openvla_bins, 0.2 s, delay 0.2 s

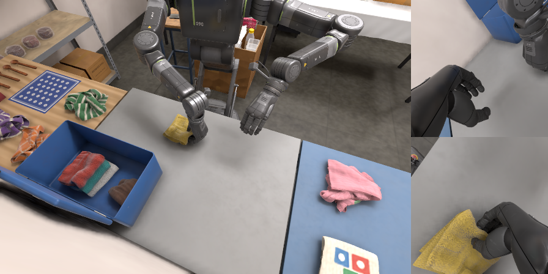R -67 -25 861, -57 20 80, 70 62 35, 8, tips 16 37 123, 20 60 125, 4 61 124, -12 57 122, -28 59 109. L 157 -42 707, -13 67 73, 62 -52 59, 30, tips 15 -24 124, 21 -70 125, 4 -69 125, -13 -70 122, -28 -72 109. Base. Camera 1514, 0 -54 -84

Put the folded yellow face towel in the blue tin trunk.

127 126 125 128 128 128 0 128 128 128 128 127 128 128 128 128 128 128 128 128 128 128 128 128 128 128 128 128 82 128 128 128 128 128 128 128 128 128 128 128 128 128 128 128 128 128 128
